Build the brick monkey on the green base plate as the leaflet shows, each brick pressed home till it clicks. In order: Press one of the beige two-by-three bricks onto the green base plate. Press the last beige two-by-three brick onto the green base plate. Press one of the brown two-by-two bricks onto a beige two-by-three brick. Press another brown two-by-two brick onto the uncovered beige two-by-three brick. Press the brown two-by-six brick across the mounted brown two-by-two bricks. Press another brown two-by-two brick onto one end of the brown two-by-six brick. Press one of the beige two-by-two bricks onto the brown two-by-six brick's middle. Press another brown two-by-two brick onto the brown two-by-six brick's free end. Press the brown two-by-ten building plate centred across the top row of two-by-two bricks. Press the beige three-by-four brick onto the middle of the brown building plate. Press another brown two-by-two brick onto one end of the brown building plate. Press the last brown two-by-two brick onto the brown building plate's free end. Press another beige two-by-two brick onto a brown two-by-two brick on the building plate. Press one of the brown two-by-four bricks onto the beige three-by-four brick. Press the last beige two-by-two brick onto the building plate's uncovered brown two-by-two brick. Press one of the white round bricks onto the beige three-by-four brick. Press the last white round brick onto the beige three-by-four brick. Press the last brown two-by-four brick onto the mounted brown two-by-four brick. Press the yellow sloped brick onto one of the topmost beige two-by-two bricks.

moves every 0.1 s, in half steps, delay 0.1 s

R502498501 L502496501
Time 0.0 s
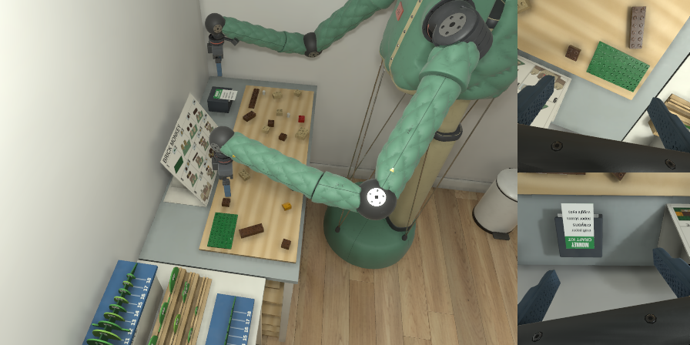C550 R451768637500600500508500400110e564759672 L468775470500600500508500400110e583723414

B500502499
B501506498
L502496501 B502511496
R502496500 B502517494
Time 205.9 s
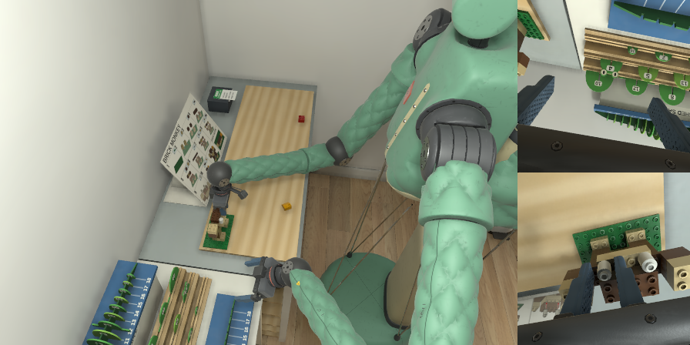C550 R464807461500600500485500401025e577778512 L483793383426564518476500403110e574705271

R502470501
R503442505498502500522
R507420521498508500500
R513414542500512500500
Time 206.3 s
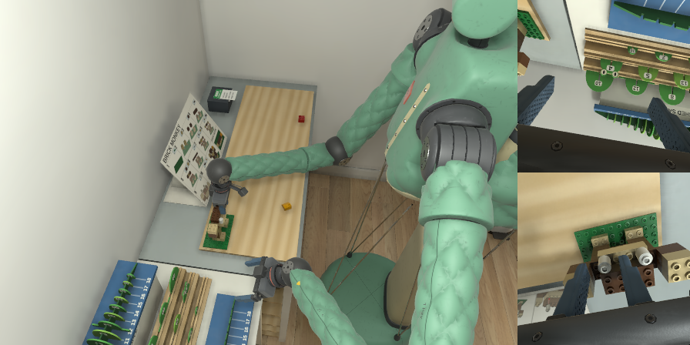C550 R464799462500600500484500401047e576777512 L483793383426564518476500403110e574705271

R520432573500514500500
R526464597500514500500
R531492610500514500500e527508559
R531508608502514500500e530508561
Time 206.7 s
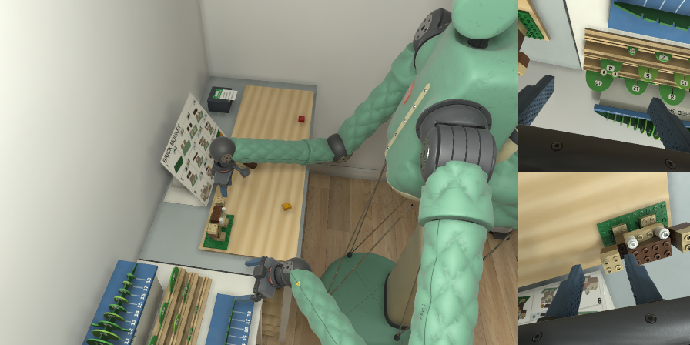C550 R468788477499600500475499403047e580779521 L483793383426564518476500403110e574705271

R529520608502516500500
R528528602500514498500
R528534602500514500500
R528538602500514500500
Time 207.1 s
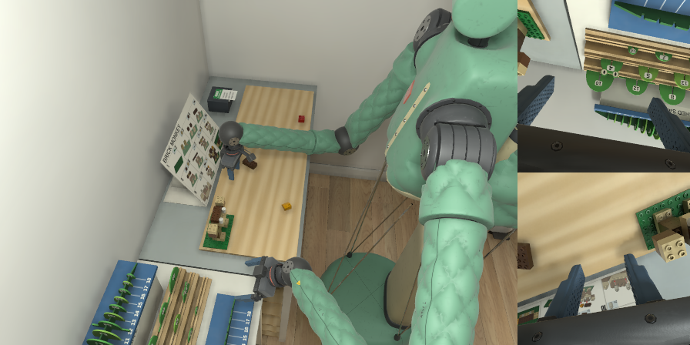C550 R474793499500600500465500406047e590781532 L483793384426564518476500403110e574705271

R529540600500514500500
R527540600500514500500
R528542602500514500500
R528544602500514500500
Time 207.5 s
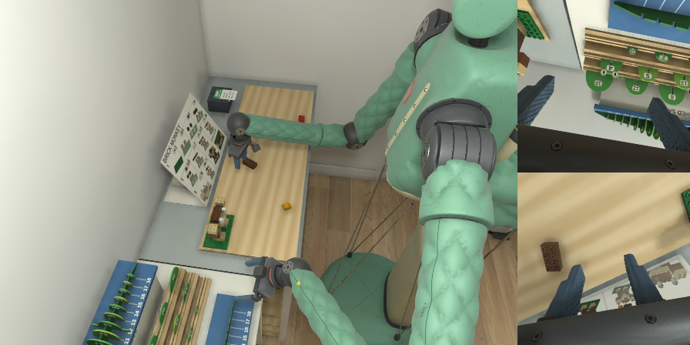C550 R479802520500600500455500411047e600783541 L483793383426564518476500403110e574705271

R526548597502514500500
R527554590502514500500
R520566571500514502500
R515576552500514502500
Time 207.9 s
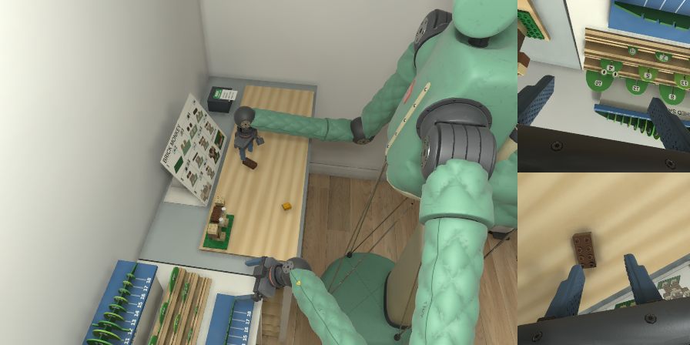C550 R484813540500600500446500416047e609783547 L483793384426564518476500403110e574705271

R509568529500510500500
R505550511500506500500
R503526503500504500500
R502510501
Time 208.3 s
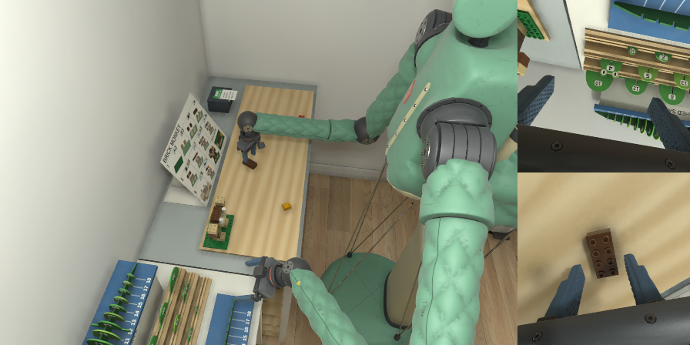C550 R486826545500600500441500419047e612784546 L483793383426564518476500403110e574705271

hold
hold
R502512501
R502528501
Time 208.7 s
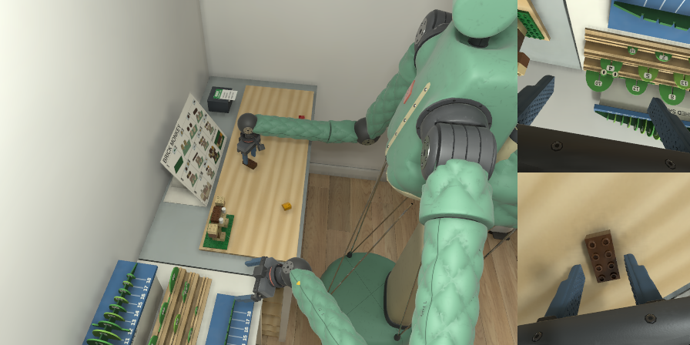C550 R486827545500600500440500420047e612784545 L483793383426564518476500403110e574705271

R502534501
R502526501
R502514500
hold
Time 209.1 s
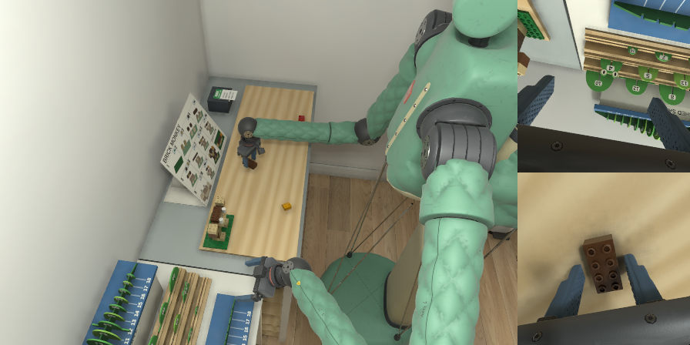C550 R486834545500600500440500420047e612784545 L483793384426564518476500403110e574705271

hold
R502498501500502502460
R502498501500502500460
R502498501500500500460
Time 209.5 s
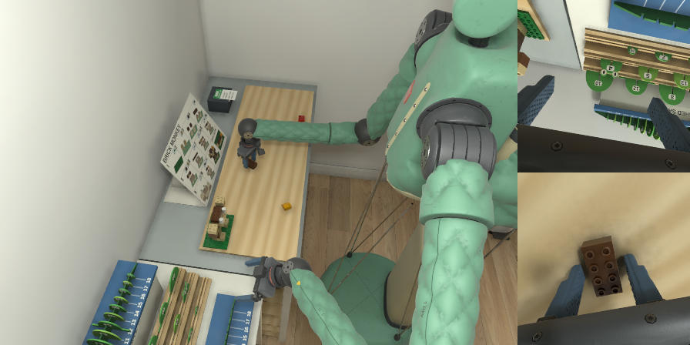C550 R486834545500600500440500420042e612784544 L483793383426564518476500403110e574705271

R500498502500500500469
R502494500
R501470496
R497444486500504500500
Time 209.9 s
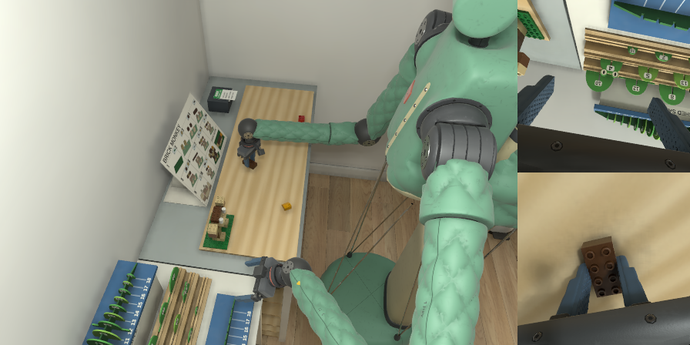C550 R486833544500600500440500420030e612784544 L483793383426564518476500403110e574705271

R488428460500516500500
R478426429500528500500e458504447
R471436410500532500500
R468444403500534500500
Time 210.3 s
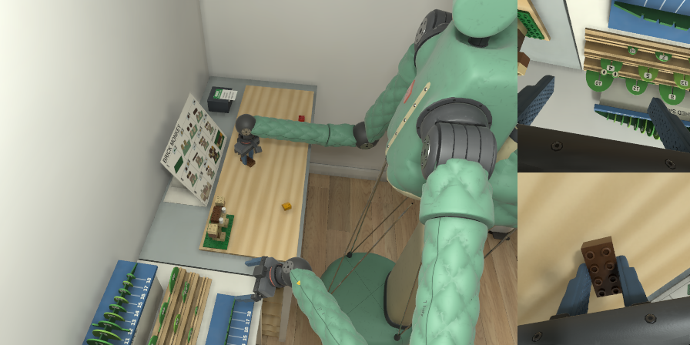C550 R482820534500600500429500429030e606785535 L483793383426564518476500403110e574705271

R469450401500536500500
R471452400500536500500
R471450400500536500500
R470450402500534502500
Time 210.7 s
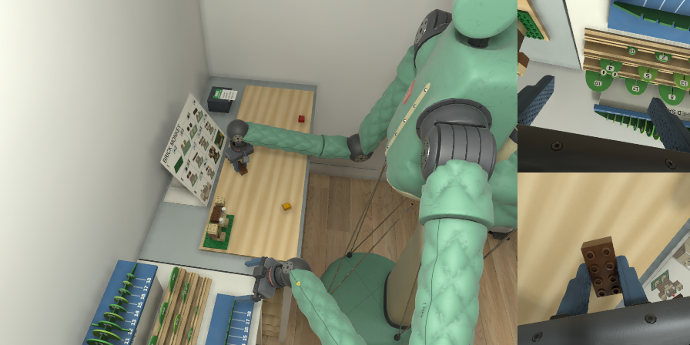C550 R475809513500600500414500450030e597785516 L483793383426564518476500403110e574705271

R470452402500534502500
R469452399500534500500e448480433
R469456401500534500500e443478477
R469462401498534500500e439476503
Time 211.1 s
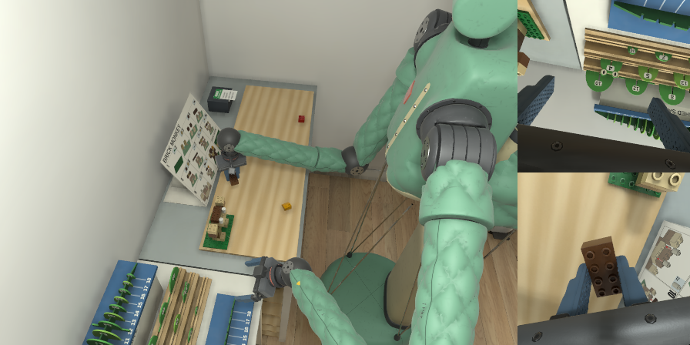C550 R468800492500600501404500472030e587782503 L483793383426564518476500403110e574705271

R468472397498534500500e440476492
R468482397498534500500e438472484
R468490397498534500500e441472486
R472498404498532500500e445472485
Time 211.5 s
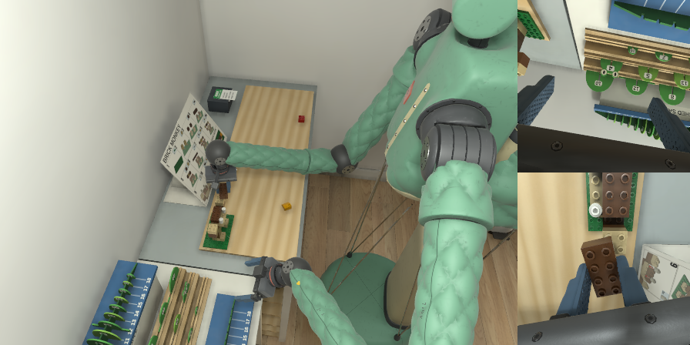C550 R461795470500600501400500497030e576777502 L483793384426564518476500403110e574705271

R479510425498526500500e456476490
R488516451499518502500e467482502
R495518481e477488514
R500514498e483492516
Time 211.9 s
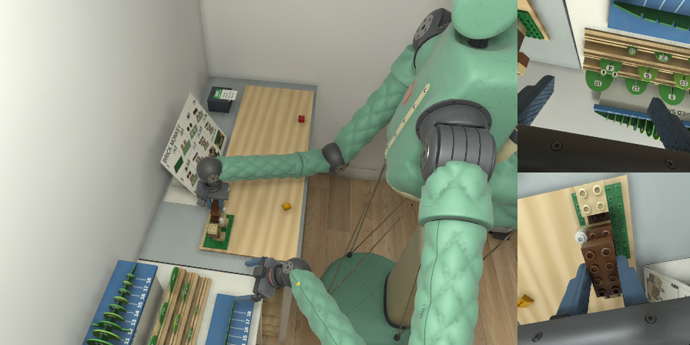C550 R456798456500600501401500514030e570774502 L483793383426564518476500403110e574705271

R503508503e487494507
R502500501500500500500e487494499
hold
hold
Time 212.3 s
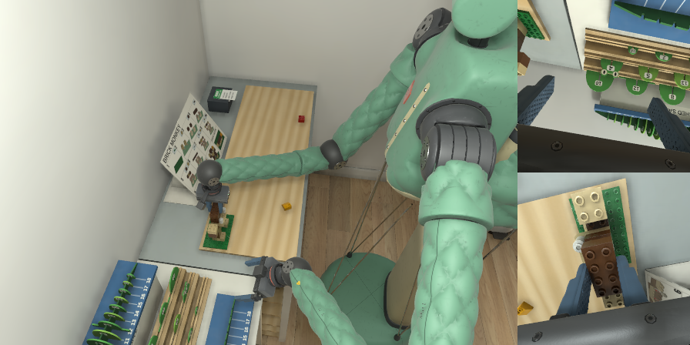C550 R456800456500600500401500514030e570774504 L483793384426564518476500403110e574705271

R504500499
R504504501
R503506503
R503506503
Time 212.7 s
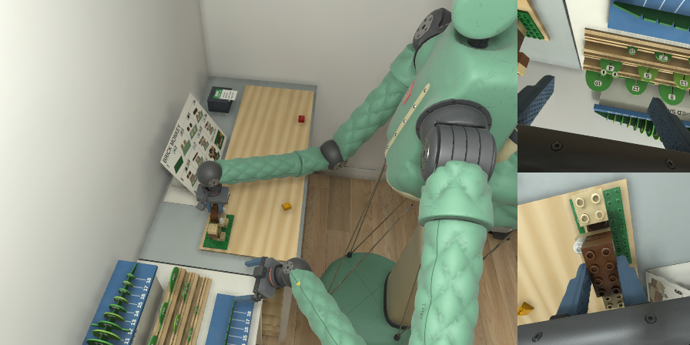C550 R456801456500600500401500514030e570774504 L483793383426564518476500403110e574705271

R502516501
R502526501
R502526501
hold
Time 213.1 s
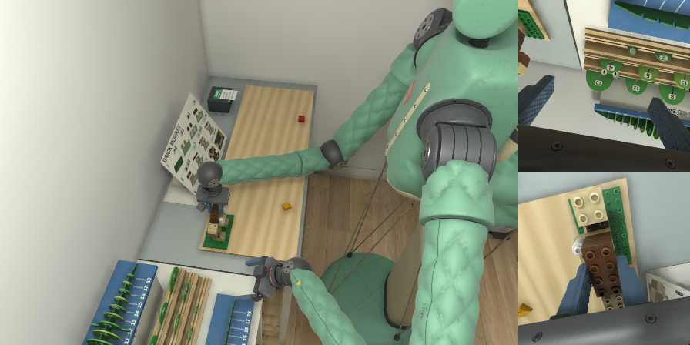C550 R456802456499600500401499514031e570774504 L483793384426564518476500403110e574705271

hold
R504508501
R504498501500502498511
hold
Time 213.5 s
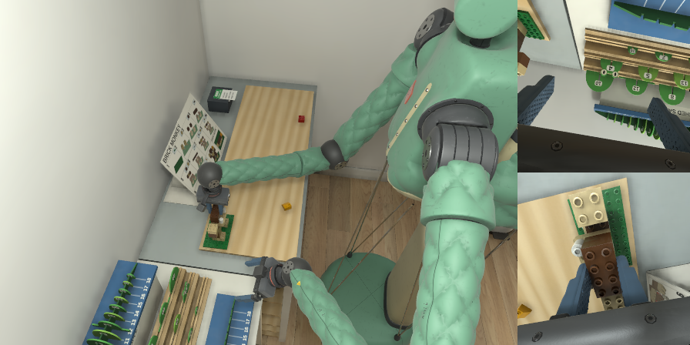C550 R456802456500600500401500514030e570774504 L483793383426564518476500403110e574705271

R504496501500500500500
hold
R504488501
R504468501
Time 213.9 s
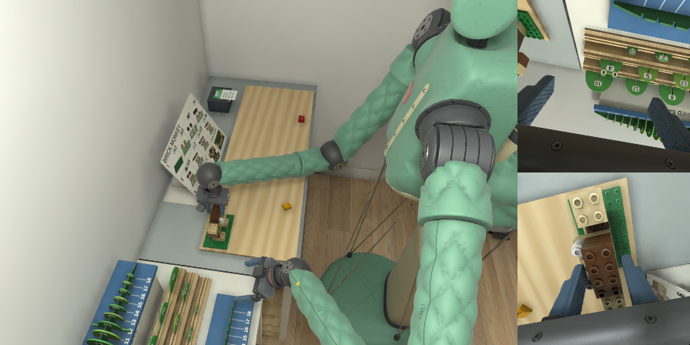C550 R456802456500600500401500514042e571774504 L483793383426564518476500403110e574705271

R505440503498496500506e478488501
R521418511498490500500e485492514
R545412522500486500500e493498531
R567436529500484500500e501500578
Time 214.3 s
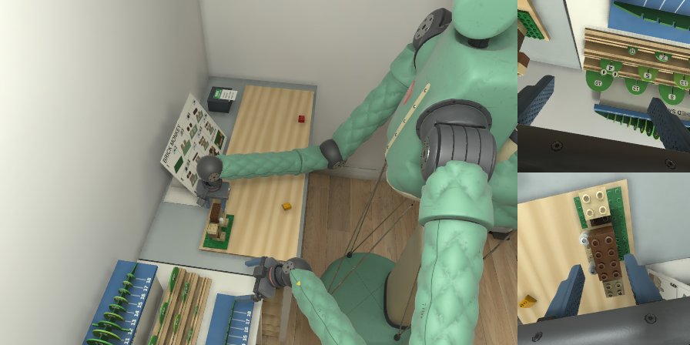C550 R459790457500600500400500510048e570774507 L483793383426564518476500403110e574705271

R579464536500484500500e498496626
R589492544500486498500e513496633
R598510546500484498500e540508603
R604528544500482498500e567518578
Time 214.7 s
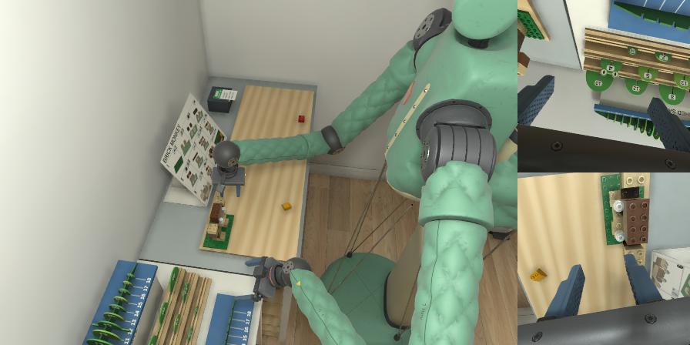C550 R475784464499600500400499499048e576775532 L483793384426564518476500403110e574705271

R601542543500482498500e578522565
R598550539500484498500e581518560
R595556540500484500500
R591558541500482500500
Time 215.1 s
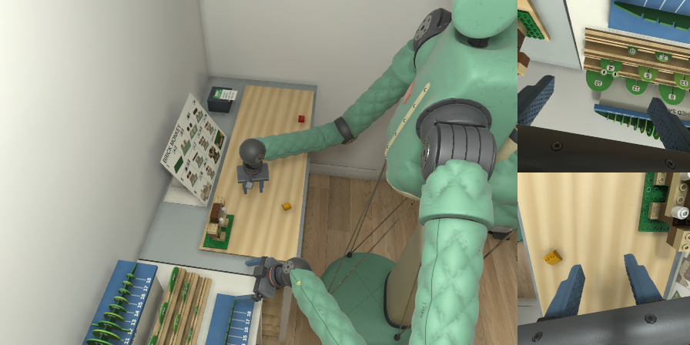C550 R496793473500600500401500486048e594779546 L483793383426564518476500403110e574705271

R593562543500482498500
R588562540500482498500e577498561
R585566536500484500500e575494560
R576576533500484500500e569492553
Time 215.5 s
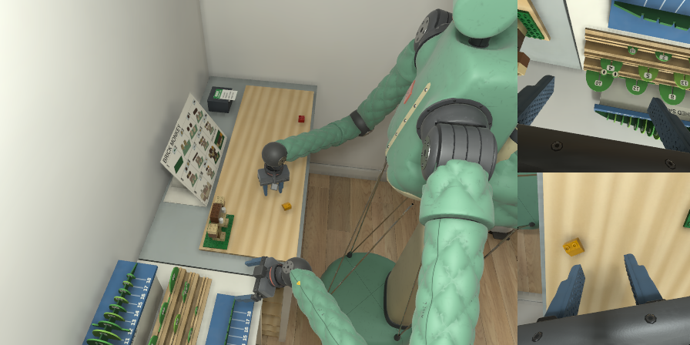C550 R514806481500600500404500473048e612779560 L483793384426564518476500403110e574705271

R558584527500484500500e555494538
R537580517500486500500e532494523
R518568508500488500500
R507542502500492500500
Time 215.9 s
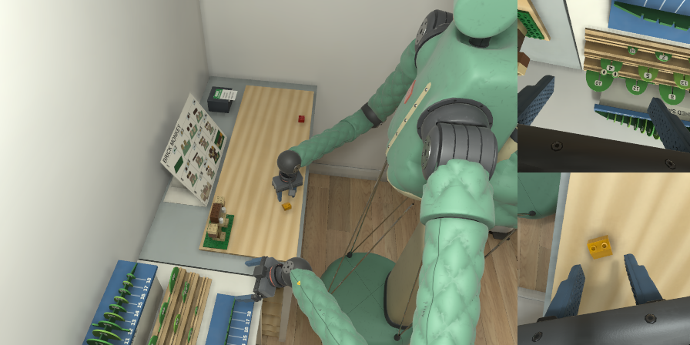C550 R525823485500600500407500463048e622778566 L483793383426564518476500403110e574705271

R502518501
hold
hold
hold
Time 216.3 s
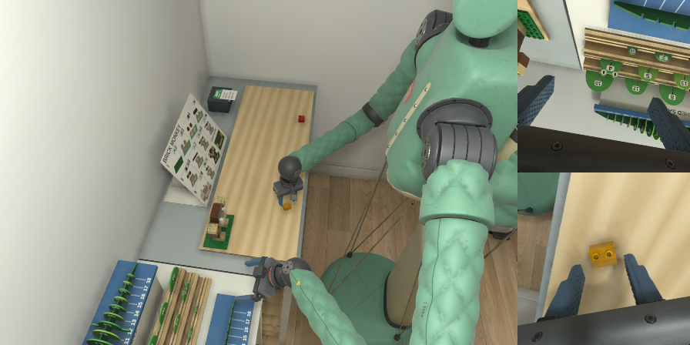C550 R525827485500600500408500461048e622778566 L483793383426564518476500403110e574705271

R502512501
R502528500
R502534500
R500526500500498500500
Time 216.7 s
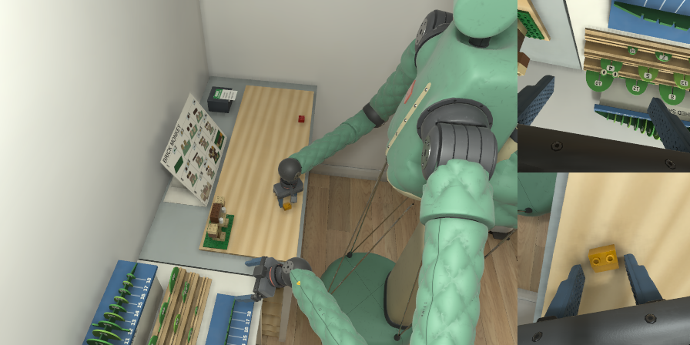C550 R525832485500600500408500461048e623779565 L483793383426564518476500403110e574705271

R500516502
hold
R502498501
R502496501500500500460
R502498501500500500460
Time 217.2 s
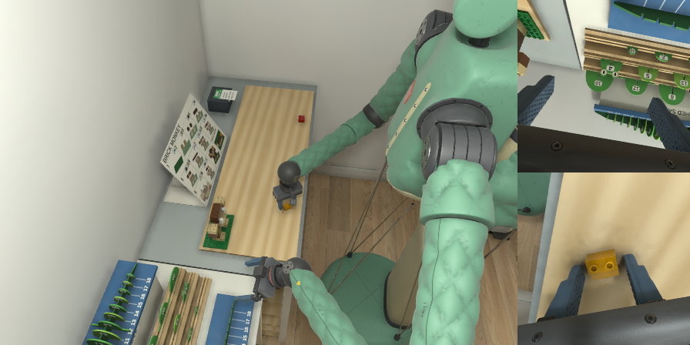C550 R525834485500600500408500460048e623779565 L483793383426564518476500403110e574705271

R502498501498500500460
R502498501498500500469
R500494502
R498472500
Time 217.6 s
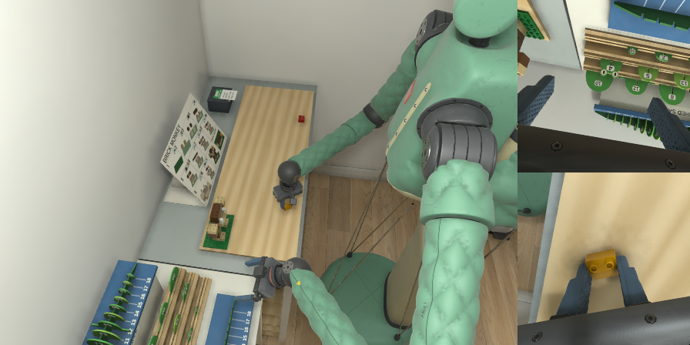C550 R525834485500600500408500460030e623779565 L483793383426564518476500403110e574705271

R491446498500502500500e477498499
R472424495500510500500e460500487
R452418491500516500500e445504470
R436418485500520500500e434508457
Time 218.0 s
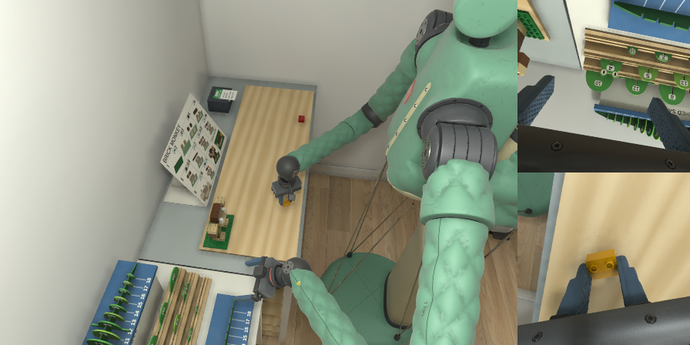C550 R521823484500600500407500464030e617779563 L483793383426564518476500403110e574705271

R424424486500520500500e424506451
R422428484502520500500e420502450
R422428486500520502500e420498450
R422428484500520502500e417496447
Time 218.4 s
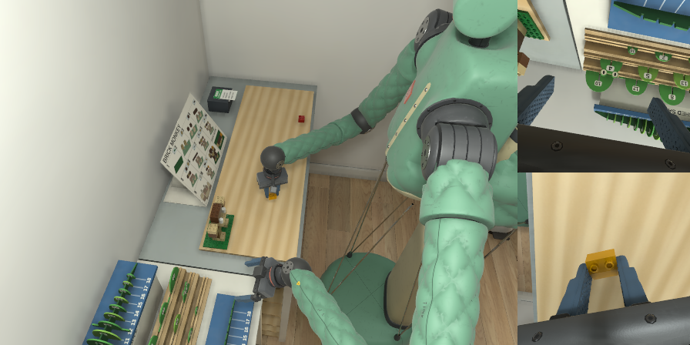C550 R505807481500600500402500478030e602779554 L483793383426564518476500403110e574705271

R422434486500520500500e417492447
R416438484500520500500e412486444
R407448484500522502500e409482442
R404464481500520502500e414478443
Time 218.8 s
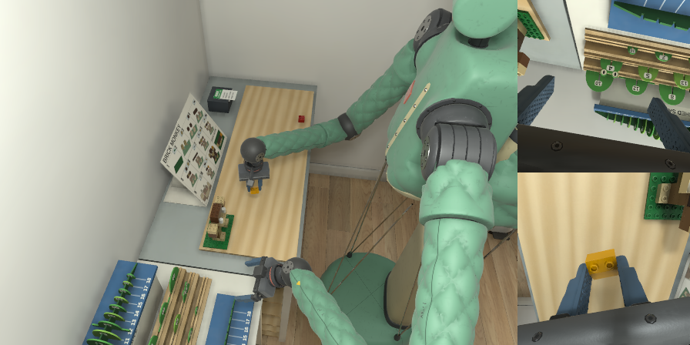C550 R487794478500600500400500493030e585777543 L483793383426564518476500403110e574705271

R403476481500520502500e416474443
R403488481500520502500e418472444
R411500483500518500500e428472450
R435510487498514500500
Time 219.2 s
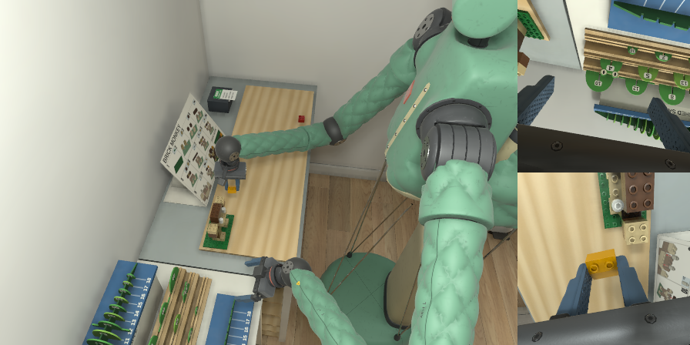C550 R466791474501600501400501508030e570772533 L483793383426564518476500403110e574705271

R459514494499510502500
R483518498
R496512501500502502500
R502508501
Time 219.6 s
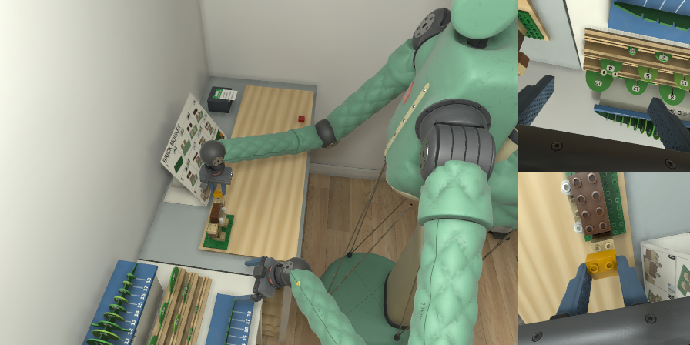C550 R458794472500600500401500514030e567771530 L483793383426564518476500403110e574705271

hold
hold
hold
hold
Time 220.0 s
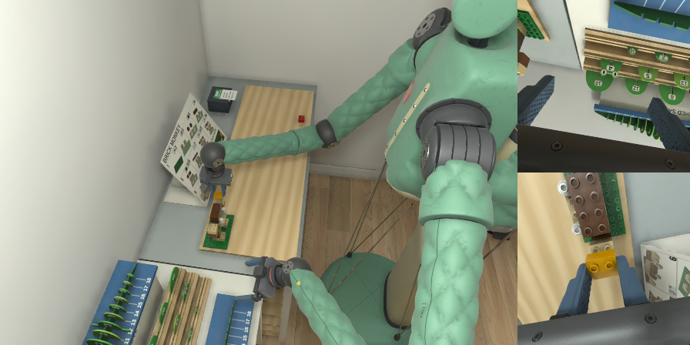C550 R458795472500600500401500514030e567771529 L483793383426564518476500403110e574705271

R504512501
R504526501
R503528503
R503516503
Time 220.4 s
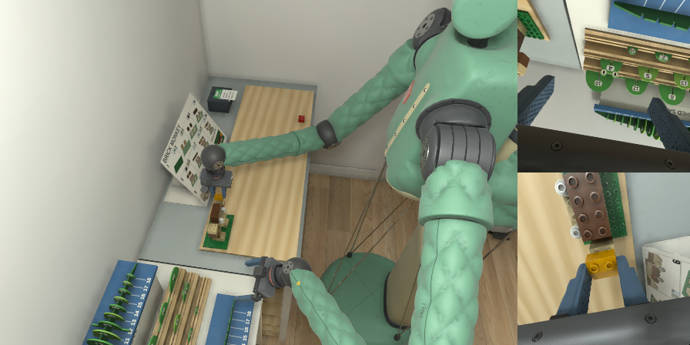C550 R458799472500600500401500514030e568772529 L483793383426564518476500403110e574705271

R502510501
R502508501
R502512501
R502516501
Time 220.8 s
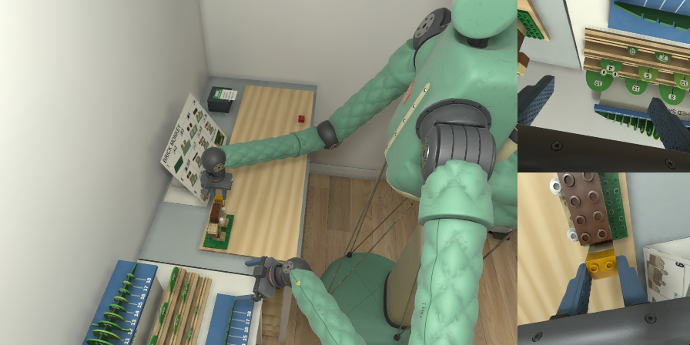C550 R458801472500600500401500514030e569772529 L483793383426564518476500403110e574705271

R502516501
R502512501
hold
hold
R502504501
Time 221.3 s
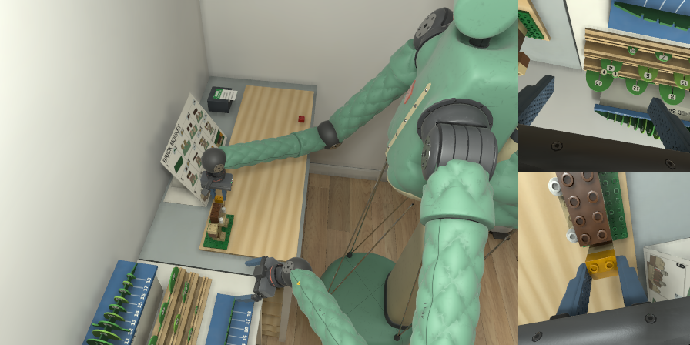C550 R458802472500600500401500514030e569772529 L483793384426564518476500403110e574705271

R504498501500500500511e492496502
R504496501
hold
hold
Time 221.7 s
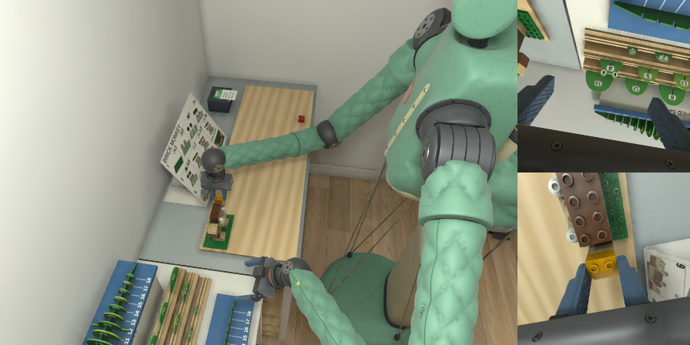C550 R458802472500600500401500514041e569772530 L483793383426564518476500403110e574705271

R505492503
R504468501
R506442499500500500540
R517418485500500500540
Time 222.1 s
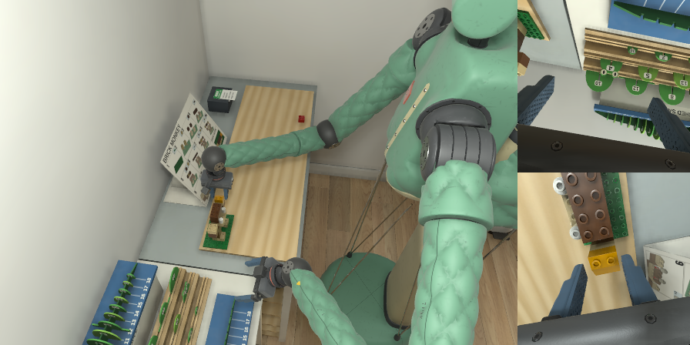C550 R459796472500600500401500514062e568771529 L483793383426564518476500403110e574705271

R533414469500500500540e483494482
R551420450500500500528e492498477
R567438438e486490503
R572456433e475480533
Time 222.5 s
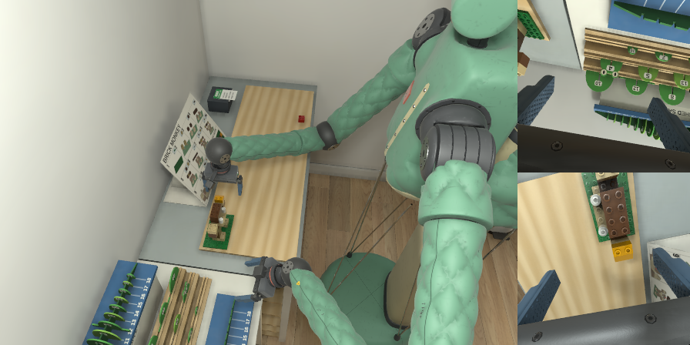C550 R468781462500600500401500514110e567771528 L483793383426564518476500403110e574705271

R569466437e466472544
R556476451e470476528
R543482465e475480516
R524492480e484488504
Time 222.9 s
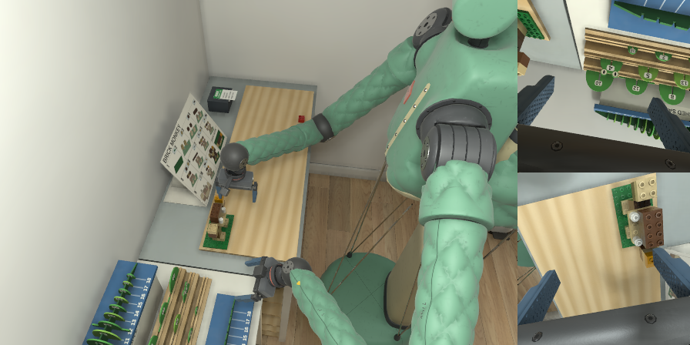C550 R480776451500600501401500514110e562767535 L483793384426564518476500403110e574705271

R509496494e491494498
hold
hold
hold
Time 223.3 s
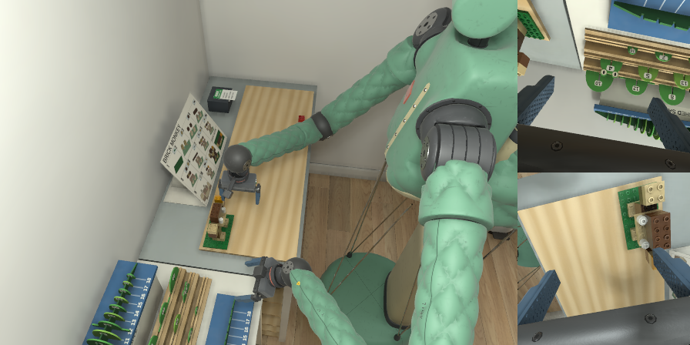C550 R481775450500600500401500514110e562766536 L483793383426564518476500403110e574705271

hold
hold
hold
hold
